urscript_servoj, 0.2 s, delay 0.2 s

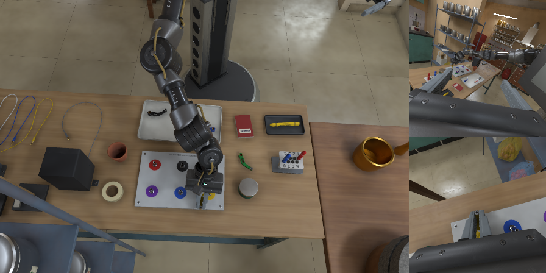R joints 51 48 -50 51 -46 -39 -76, 646 -634 52, 39 -38 -84, -67 -74 2, 8. L joints 53 44 -43 115 -41 27 -102, 465 67 392, -9 -99 -7, -99 8 13, 110. Torso joints 799. Camera 802 -781 987, -33 29 -90, 59 81 4
servoj([0.8971, 0.8435, -0.8655, 0.8819, -0.8006, -0.6885, -1.3300]) # right
rq_move(236) # right
servoj([0.9218, 0.7594, -0.7589, 2.0150, -0.7178, 0.4780, -1.7848]) # left
rq_move(0) # left
set_torso([0.799])

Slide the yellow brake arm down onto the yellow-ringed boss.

servoj([0.8949, 0.8400, -0.8685, 0.8752, -0.7922, -0.6847, -1.3336]) # right
rq_move(254) # right
